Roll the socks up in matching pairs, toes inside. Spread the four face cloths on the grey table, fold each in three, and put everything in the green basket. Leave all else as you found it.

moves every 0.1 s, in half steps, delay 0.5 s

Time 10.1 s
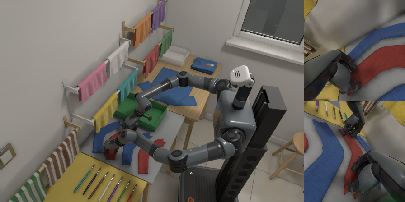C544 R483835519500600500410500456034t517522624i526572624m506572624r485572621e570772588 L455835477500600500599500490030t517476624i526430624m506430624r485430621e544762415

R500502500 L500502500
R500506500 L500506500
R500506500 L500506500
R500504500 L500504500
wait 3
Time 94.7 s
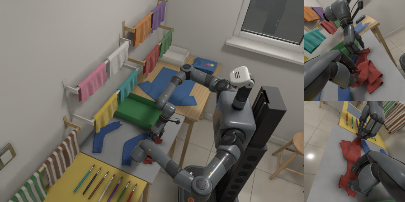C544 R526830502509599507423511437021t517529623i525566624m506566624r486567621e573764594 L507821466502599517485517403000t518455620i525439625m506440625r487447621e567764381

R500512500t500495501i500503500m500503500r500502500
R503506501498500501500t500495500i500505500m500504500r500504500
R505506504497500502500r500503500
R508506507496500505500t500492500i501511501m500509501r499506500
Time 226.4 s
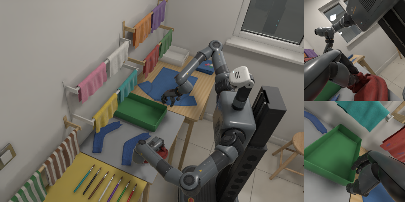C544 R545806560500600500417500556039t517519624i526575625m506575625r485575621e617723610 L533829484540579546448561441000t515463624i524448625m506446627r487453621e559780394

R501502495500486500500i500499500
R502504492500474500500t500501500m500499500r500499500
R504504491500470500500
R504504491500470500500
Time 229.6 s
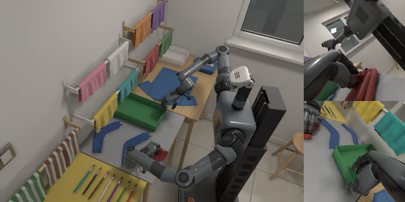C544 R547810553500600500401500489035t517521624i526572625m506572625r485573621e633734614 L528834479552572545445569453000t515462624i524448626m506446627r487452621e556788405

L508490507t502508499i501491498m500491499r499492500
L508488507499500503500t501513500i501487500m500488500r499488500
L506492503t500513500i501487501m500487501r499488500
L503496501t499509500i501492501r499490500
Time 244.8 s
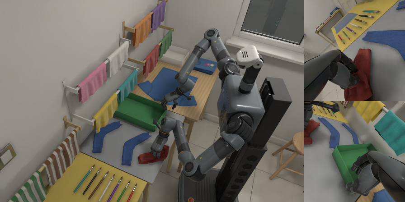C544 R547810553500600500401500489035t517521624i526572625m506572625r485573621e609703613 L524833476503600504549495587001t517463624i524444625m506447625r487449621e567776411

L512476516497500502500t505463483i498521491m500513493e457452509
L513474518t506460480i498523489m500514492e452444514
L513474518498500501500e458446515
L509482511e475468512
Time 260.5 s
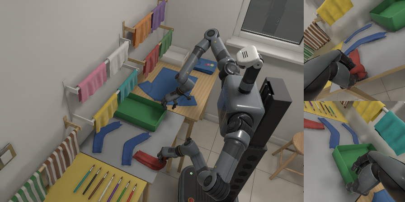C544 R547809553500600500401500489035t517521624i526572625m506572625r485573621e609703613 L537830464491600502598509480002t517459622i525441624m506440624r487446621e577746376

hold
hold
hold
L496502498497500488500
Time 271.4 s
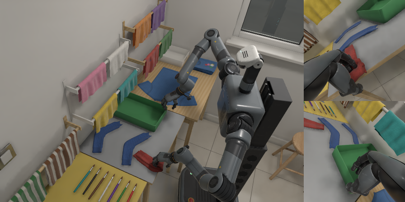C544 R547809553500600500401500489035t517521624i526572625m506572625r485573621e609703613 L535837457487599506591514460047t516485624i526421625m506421624r485421621e587746371

L503514498512500525500t501500500i500502500m500502500
L503514498512500525500i500501500m500501500
L502514499511500524500i500502500m500502500
L502512499511500524500m500502500
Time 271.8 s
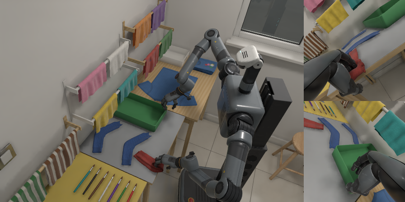C544 R547809553500600500401500489035t517521624i526572625m506572625r485573621e609703613 L536838456470594513586533462048t516485624i526421625m506420624r485421621e594752370

L502512499511500524500i500503500
L502512499511500524500i500501500m500501500r500501500
L502510499512500525500t500495500i500503500m500502500r500505500
L502508499511500524500t500497500i500503500m500503500r500503500
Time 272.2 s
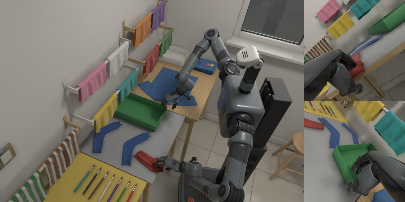C544 R547809553500600500401500489035t517521624i526572625m506572625r485573621e609703613 L536840457452585521578552465048t517485624i527421625m506421625r485422621e597758372

L500504500505500513500t500496500i499505500m500505500r500503500
L498500501502500503500t500495499i500504499m500503499r500503500
L497496502t500499500i500502500m500502500
L497492502500500500500t499496500i499507500m500507500r501506500
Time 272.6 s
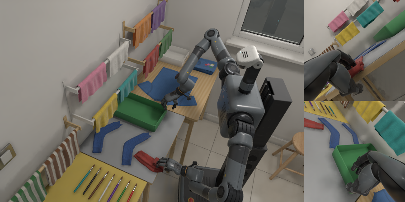C544 R547810553500600500401500489035t517521624i526572625m506572625r485573621e609703613 L535842457435571529565571471047t517484624i526421625m506421625r485423621e598764375

L496488500i499510500m500510500r501506500
L496486500t500496500i499505500m500505500r501506500
L497490502t500496500i499506500m500505500
Lt500496500
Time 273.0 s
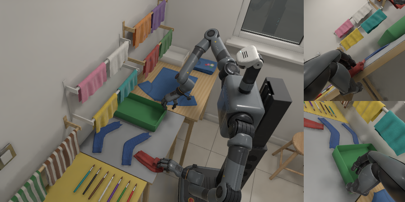C544 R547810553500600500401500489035t517521624i526572625m506572625r485573621e609703613 L535841457431566531560576474039t517479623i526424625m506424624r485427621e598766376

Lt500496500m500503500
Lt501493499i500505499m500502499r500505500
Lt501488497i499508498m500504499r501506500
Lt501489497m500505499r501506500
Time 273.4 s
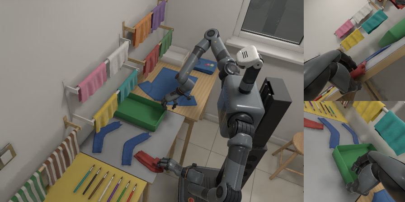C544 R547810553500600500401500489035t517521624i526572625m506572625r485573621e609703613 L534839457431566531560575474028t517476624i525431625m506432625r486433621e598765375

Lt500495499i500504499m500503500
Lt500500501r500503499
Lt500502501i500501500
Lt500502501r500502500
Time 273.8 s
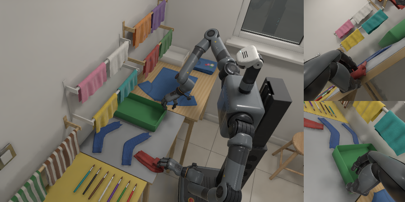C544 R547810553500600500401500489035t517521624i526572625m506572625r485573621e609703613 L534839457431566531560576474019t517471623i525436625m506434624r486436621e598765375

Lm500502500r500502500
Lt500502500m500501500
Lm500501500
L500498500501500502500t500498500i500502500m500502500r500501500
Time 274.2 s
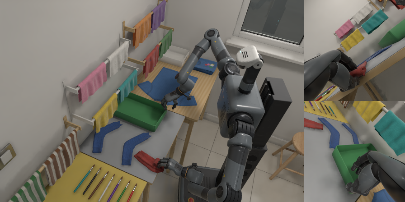C544 R547810553500600500401500489035t517521624i526572625m506572625r485573621e609703613 L534839457431566531560576474011t517466622i525439624m506437624r486441621e598765375

L500490500t500494498i500504499m500503499
L500486500501500502500t501487496i499507498m500504498e494490497
L500486500501500502500t503477491i499513495m500507497r500501500
L500488500501500502500t504473488i499516493m500509496
L499490498
L500492500m500508497r500501500
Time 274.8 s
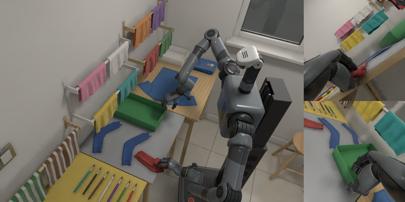C544 R547810553500600500401500489035t517521624i526572625m506572625r485573621e609703613 L534838457431565531559576474011t517467623i525441624m506439624r487444621e598765375

L498494501t504475488i499517493m500509497
L498496501r500501500
Lt504474488i499518493r500501500
Lm500509496r500502500
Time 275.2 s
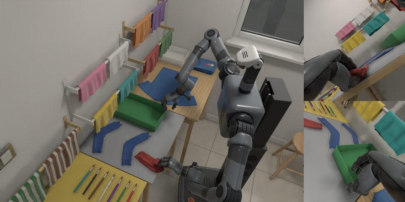C544 R547810553500600500401500489035t517521624i526572625m506572625r485573621e609703613 L534835457430564531559577474004t517462621i525441624m506441623r487444621e597763374

Lm500510496
L500498500497500495500t504474488i498519492
L498496501493500483500
L497494499488500475500t504473488m500510496r500501500
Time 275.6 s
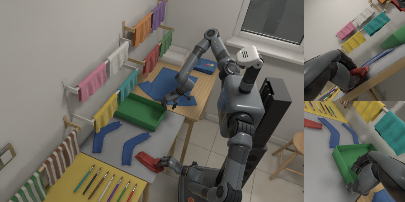C544 R547810553500600500401500489035t517521624i526572625m506572625r485573621e609703613 L534834457430564531559577474004t517461621i525441624m506441624r487446621e597762374

L498490501487500473500
L498488501488500472500i498519492
L498488501487500470500t504472487i498520492m500510496r500501500
L498486501486502471500
L498486501487502473500m500511496
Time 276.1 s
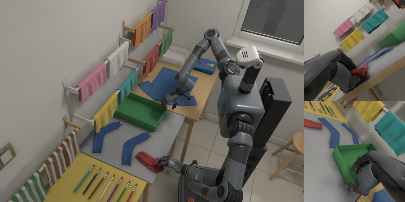C544 R547810553500600500401500489035t517521624i526572625m506572625r485573621e609703613 L534834457437573528567568471004t517462622i525442624m506441624r487447621e597759372

L497484502488500472500t504471486r500501500
L498486501488500472500t504470486i498520492
L498486501487500473500r500501500
L497488502486500471500
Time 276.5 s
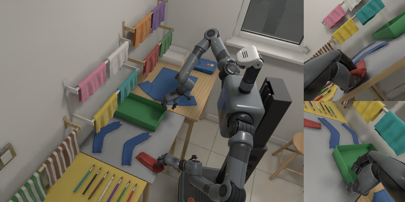C544 R547810553500600500401500489035t517521624i526572625m506572625r485573621e609703613 L534832457458589519581546464004t517462622i524442624m506442624r487448621e596751370

L497488502486500471500t504469485i498520491m500511495r500502500
L498490501487500470500
L498492501487500470500e462470510
L497494502486500471500e456474516
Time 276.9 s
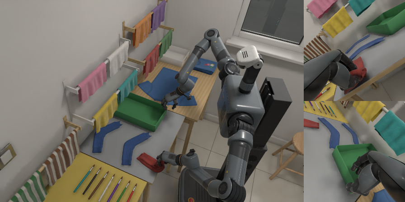C544 R547810553500600500401500489035t517521624i526572625m506572625r485573621e609703613 L534829457475596512588528461003t517463623i524443625m506443624r487449621e593745369

L496498500486500471500t505468485
L497500502486502471500
L495500503487502473500
L493500504487502473500
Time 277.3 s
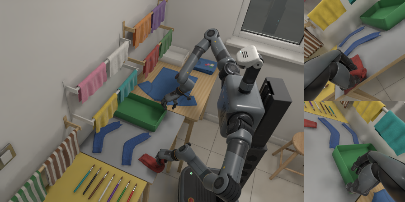C544 R547809553500600500401500489035t517521624i526572625m506572625r485573621e609703613 L534827457500600501591501459003t517463623i524444625m506444624r487450621e585739371

L493502504486502471500i498520491
L491504505486502471500
L490504503486502471500
L490504503486502471500
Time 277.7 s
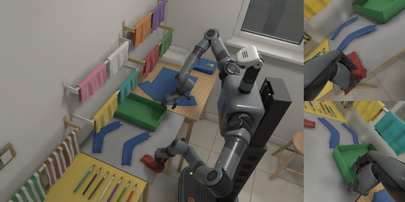C544 R547810553500600500401500489035t517521624i526572625m506572625r485573621e609703613 L534827457521597490589477460003t517463623i524444625m506444624r487450621e577736375

L491504505487502473500
L490508506488502475500
L488512507488504475500
L486516508488504475500
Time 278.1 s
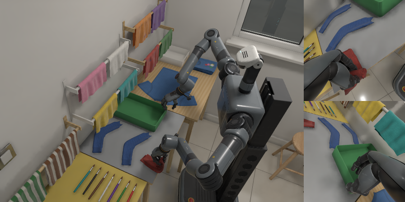C544 R547810553500600500401500489035t517521624i526572625m506572625r485573621e609703613 L533828458539590481582457461003t517464623i524444625m506444624r487450621e567735381

L486520508489502476500e463514552
L485524506487502478500
L487522505489504481500
L493512504494502490500
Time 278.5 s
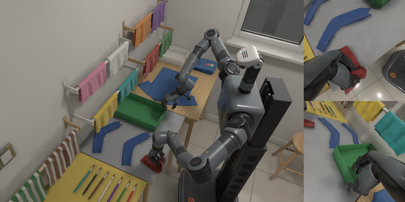C544 R547809553500600500401500489035t517521624i526572625m506572625r485573621e609703613 L531829459557577471568436465003t517464623i524444625m506445624r487450621e559736390

hold
Lt505467484
hold
hold
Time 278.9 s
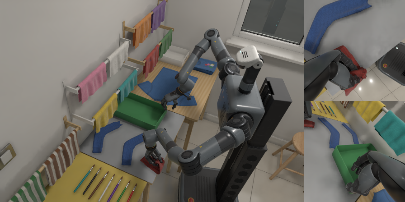C544 R547810553500600500401500489035t517521624i526572625m506572625r485573621e609703613 L528834460568564464557423470003t517464623i524445624m506445624r487450621e552740401

L500500500
L497500499
L491502496500498500500
L486502496500496500500
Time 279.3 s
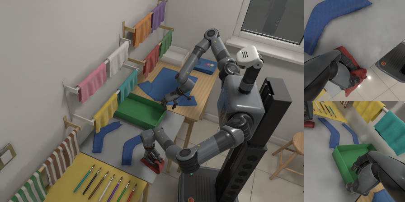C544 R547809553500600500401500489035t517521624i526572625m506572625r485573621e609703613 L528834460568564464557423470003t517464623i524445624m506445624r487450621e551741402

L486502496500496500500
L487502498502496503500t504469485i498518492m500509496
L491498501506496510500t503478492i499512495m500506498r500498500
L496496500509498516500t501493498i500503499m500501500r499494500
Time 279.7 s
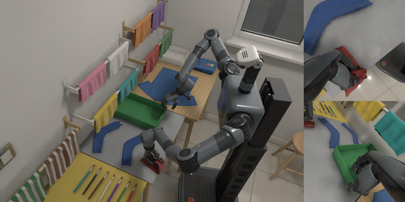C544 R547810553500600500401500489035t517521624i526572625m506572625r485573621e609703613 L527834460568564465557423470003t517464623i524445624m506445624r487450621e551741402

L497496499509498520500t501500500i500498500m500498501r499493500
L497496499509496520500t500501500i500497500m500497500r499492500
L497496499509498520500i500497500m500497500
L500496500509498520500t500501500i500497500m500497500r500496500
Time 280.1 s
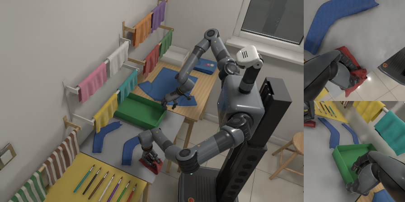C544 R547810553500600500401500489035t517521624i526572625m506572625r485573621e609703613 L524834460567567468561426471003t516464623i524445625m506445624r487450621e552741401

L500498500509498520500m500497500
L498498501509498520500t500504500i500495500m500495500r500496500
L498498501510498522500i500497500m500497500
L497498502510500522500t500504500m500497500r500496500
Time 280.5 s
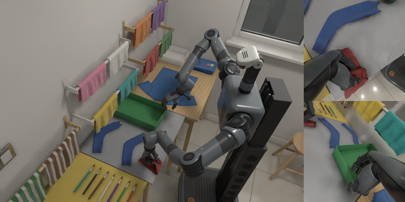C544 R547810553500600500401500489035t517521624i526572625m506572625r485573621e609703613 L523833460556579474571438467009t517466624i525441625m506441625r486442621e556739394

L497498502511500524500t500504500i500497500m500497500r500496500
L497498502511500524500r500496500
L497498502511500524500t500505500i500495500m500495500r500495500
L496500500511500524500t500502500i500497500m500497500r500497500
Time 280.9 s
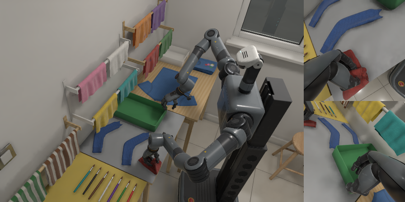C544 R547810553500600500401500489035t517521624i526572625m506572625r485573621e609703613 L522833460543588481581453464016t517469624i525436625m506437625r486438621e560739388

L496500500510500522500t500505500i501494500m500494500r499494500e524508482
L497500502510500517500t500504500
L499500503506500510500
L500500500i500499500
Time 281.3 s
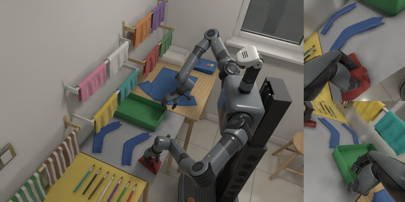C544 R547810553500600500401500489035t517521624i526572625m506572625r485573621e609703613 L521833461524597489588474461025t516474624i525433625m506432625r486433621e566740383

hold
hold
hold
L500482493504500507500t500502500i500499500m500499500r500499500
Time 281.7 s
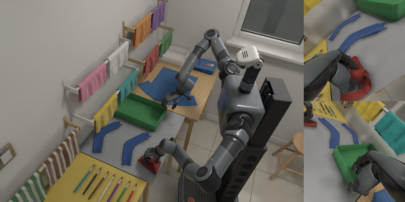C544 R547810553500600500401500489035t517521624i526572625m506572625r485573621e609703613 L520833461513599494590486459034t516478624i526428625m506428625r485428621e570742380

L501466490507500517500r500498500
L506468490508500518500t500503500i500497500m500497500r500497500
L510480490507500517500t500501500i500498500m500498500r500499500
L521490485506500510500t501504500i500496500m500496500r500497500
L533496485503500505500t501502500i500499500m500499500r500499500
L537500483t500505500i500496500m500496500r500495500
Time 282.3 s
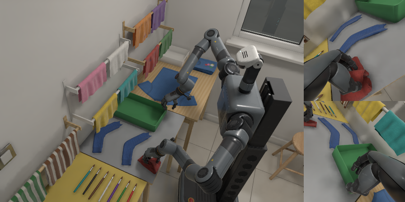C544 R547810553500600500401500489035t517521624i526572625m506572625r485573621e609703613 L519830460509600496591490459036t516479624i526427625m506427625r485427621e574741377

L535502484t500502500i500499500m500499500r500498500
L522508490499500494500t500504500i500496500m500496500r500496500
L510514497496500489500t500501500i500499500m500499500r500499500
L502522499494500485500t500503500i500497500m500497500r500497500e476498511
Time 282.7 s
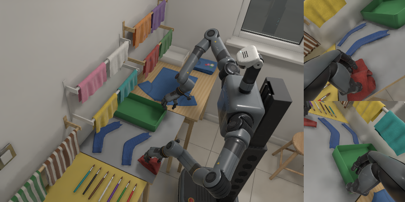C544 R547810553500600500401500489035t517521624i526572625m506572625r485573621e609703613 L524826457498600501591502459043t517483624i526424625m506423625r485424621e581739373

L500528500494500485500
L500528500492500486500i500498500m500498500r500498500
L502524499493500488500
L508518498502500503500i500499500
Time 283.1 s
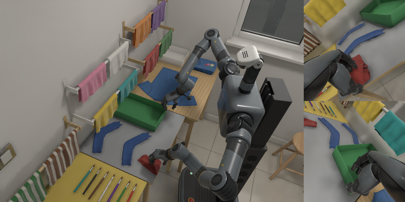C544 R547809553500600500401500489035t517521624i526572625m506572625r485573621e609703613 L529828455502600500591498459049t517486624i526421625m506420625r484420621e583738372

L517514493509500520500m500499500
L524516489512498525500
L525516488513498527500t500501500i500499500m500499500r500499500
L522516490513500527500
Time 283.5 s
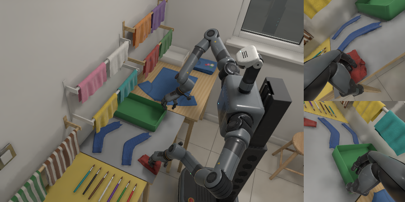C544 R547810553500600500401500489035t517521624i526572625m506572625r485573621e609703613 L529833455511599495591488460052t517488624i527419625m506419625r484419621e578740375

L518516492512500525500
L512516493512500525500e536526495
L507516496512500525500i500502500m500502501r500501500e530524496
L505516497512500525500t500496500m500501500r500505500
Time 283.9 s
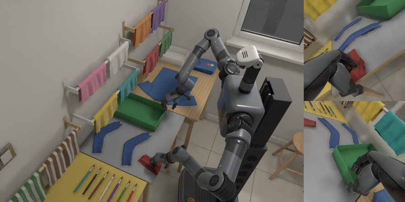C544 R547810553500600500401500489035t517521624i526572625m506572625r485573621e609703613 L532835454497600501591504460054t517488624i527418625m506417624r484418621e587744371

L507518496512500525500t500499500m500502500r500501500
L507518496512500525500t500496500m500501500r500504500
L505518497512500525500t500501500m500502500r500499500
L503518498512500525500t500498500m500501500r500503500
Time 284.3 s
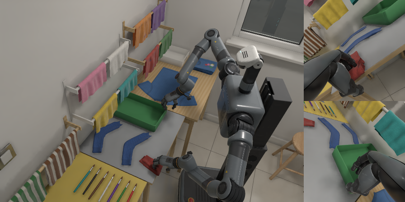C544 R547810553500600500401500489035t517521624i526572625m506572625r485573621e609703613 L534837453476596510588526461056t517489624i527417625m506416624r484417621e596749369

L505518497512500525500t500494499i500504500m500503500
L505516497512500525500t500500499i500501500m500501500r500500499
L503514498512500525500t500497500i500503500m500502500r500502500
L503514498512500525500t500505500m500504500r500498500
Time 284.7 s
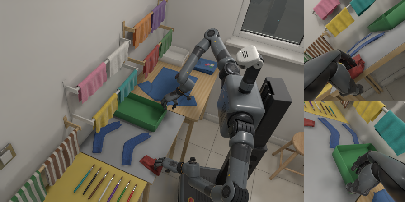C544 R547810553500600500401500489035t517521624i526572625m506572625r485573621e609703613 L534839453457588519581547464053t517486624i527417625m506416625r484420621e601756370

L503510498511500524500t500499500m500503500r500503500
L502506499506500515500t500499500i500505500m500505500r500503500
L501500502t500496500i499507500m500508500r500505500
L498494501t500496500i499511500m500511500r500505500
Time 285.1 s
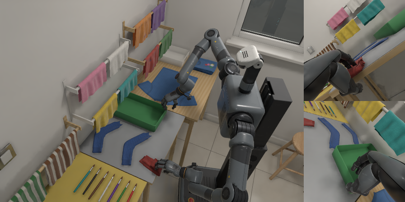C544 R547810553500600500401500489035t517521624i526572625m506572625r485573621e609703613 L534841453439575527569566470051t517483623i527417625m506416625r484420621e602763373

L497490502t500494500i499512500m500512500r501507500
L497488502499502498500t500498500i499506500m500505500r500504500
L496486500t501491499i500504499m500502499r500505500
Lt500501500i500504499m500503499r500502500
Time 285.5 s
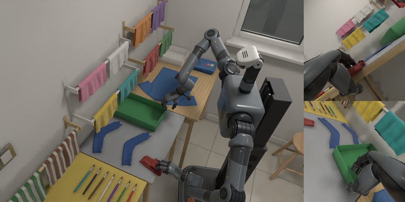C544 R547810553500600500401500489035t517521624i526572625m506572625r485573621e609703613 L534842453429563531558577474049t517484623i527418625m506418625r485422621e602767375

L498498501t500497501i500505500m500506500r500504500
Lt499498500m500505500r500503500
Lt500496500m500504500
Lt501490498i499506499m500503499r501506500
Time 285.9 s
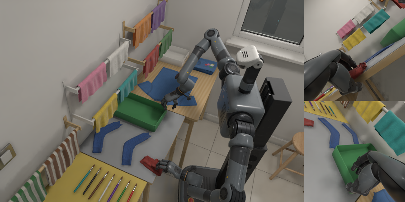C544 R547810553500600500401500489035t517521624i526572625m506572625r485573621e609703613 L533839454430564531558577474035t517479623i526428625m506427625r485428621e602765374

L502500499t502480495i499512497m500507498
Lt502478493i499514496m500508498r500505500
Lt501487496i499510497m500506498r500504500
Lt500496499i499507498m500504499r500504500
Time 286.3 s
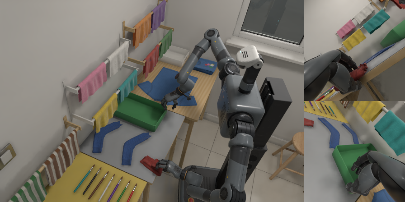C544 R547810553500600500401500489035t517521624i526572625m506572625r485573621e609703613 L532838454430564531558577474026t517475623i525432625m506432625r486432621e602765374

Lt500500501i500505499m500503500
Lt500502501i500504499m500502500
Lt500502501i500503500r500502499
Lt500502501m500502500r500502499
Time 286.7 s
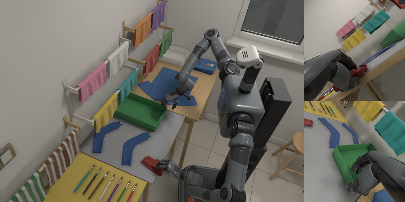C544 R547809553500600500401500489035t517521624i526572625m506572625r485573621e609703613 L532838454430564531558577474009t518462621i525437624m506435624r486438621e602765374

Lt500502501i500502500
Lr500502500
Lm500502500r500503500
L500500500
L500494500r500501500
